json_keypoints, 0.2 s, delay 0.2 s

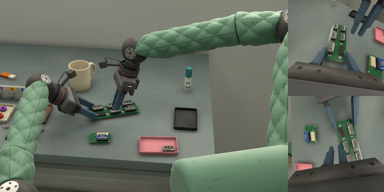R 765 -468 64, 18 25 -95, 80 -60 0, 14. L 847 -433 22, -43 -68 -59, -84 54 0, 59. Camera -159 525 947, 53 -66 -53, -77 -64 2
{"right": {"points": [743.1, -497.1, 178.2, 750.8, -457.4, 63.9, 778.4, -477.9, 63.8]}, "left": {"points": [899.0, -351.1, 92.5, 813.5, -411.9, 22.2, 880.2, -454.4, 22.2]}}

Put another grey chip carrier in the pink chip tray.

{"right": {"points": [818.8, -503.3, 170.8, 824.5, -462.7, 56.7, 853.4, -481.3, 56.7]}, "left": {"points": [897.6, -353.5, 82.4, 812.8, -413.1, 10.1, 879.4, -455.6, 10.1]}}
